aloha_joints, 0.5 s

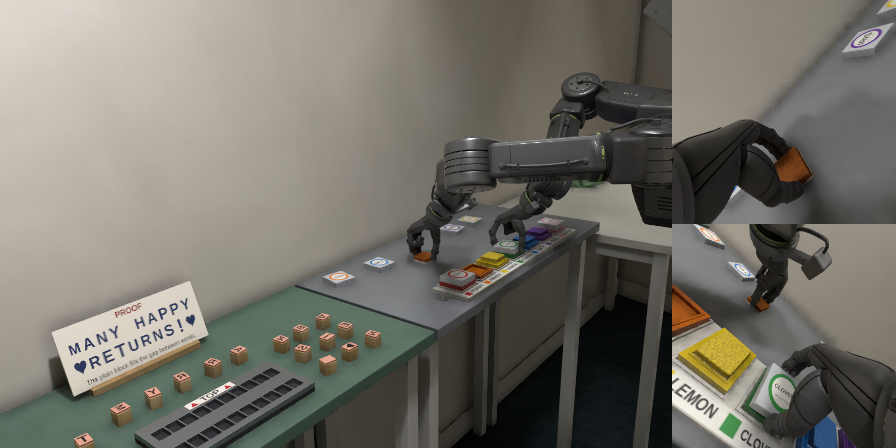R joints 101 13 -126 119 45 -72 123, 439 -6 33, 1 0 -100, 100 -2 1, 48, tips 9 7 104, 20 67 105, 5 68 104, -9 36 47, -18 35 43. L joints 88 33 -113 92 48 -49 74, 598 117 19, 0 0 -100, -99 12 0, 36, tips 13 -16 104, 19 -64 105, 5 -64 105, -8 -34 53, -17 -33 48. Torso joints 712. Base. Camera -230 1364 555, 64 -71 -29, -75 -66 -5
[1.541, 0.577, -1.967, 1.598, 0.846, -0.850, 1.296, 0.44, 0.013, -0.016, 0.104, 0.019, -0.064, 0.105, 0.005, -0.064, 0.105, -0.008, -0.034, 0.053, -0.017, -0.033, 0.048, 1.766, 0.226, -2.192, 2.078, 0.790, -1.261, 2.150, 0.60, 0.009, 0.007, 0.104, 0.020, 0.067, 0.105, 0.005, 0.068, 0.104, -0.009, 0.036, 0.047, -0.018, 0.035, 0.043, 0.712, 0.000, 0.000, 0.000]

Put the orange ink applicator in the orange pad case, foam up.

[1.546, 0.580, -1.967, 1.605, 0.848, -0.855, 1.297, 0.26, 0.018, -0.057, 0.086, 0.018, -0.041, 0.098, 0.004, -0.042, 0.097, -0.008, -0.034, 0.049, -0.018, -0.033, 0.044, 1.815, 0.237, -2.181, 2.115, 0.833, -1.253, 2.141, 0.41, 0.016, 0.053, 0.089, 0.018, 0.044, 0.100, 0.004, 0.046, 0.098, -0.009, 0.036, 0.046, -0.018, 0.035, 0.043, 0.710, 0.000, 0.000, 0.000]
